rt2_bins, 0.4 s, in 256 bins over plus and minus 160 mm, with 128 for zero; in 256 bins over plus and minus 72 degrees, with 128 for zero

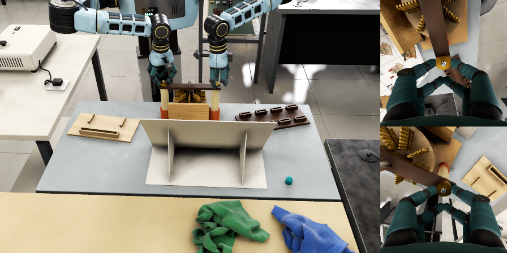R 332 -37 1018, -10 -2 -99, 20 -98 0, 21, tips 18 -18 130, 19 19 131, -19 5 126, -19 -5 126. L 407 173 1018, 4 10 -99, -89 45 0, 22, tips 19 19 131, 19 -20 131, -19 -5 127, -19 6 127. Base. Camera 1461 -152 1754, -74 15 -65, 20 98 -1

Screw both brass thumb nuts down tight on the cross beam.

0 133 139 128 128 128 38 240 128 128 128 128 129 129 128 128 129 128 127 129 129 127 128 128 128 120 240 128 128 128 129 129 128 128 128 128 128 128 128 128 128 128
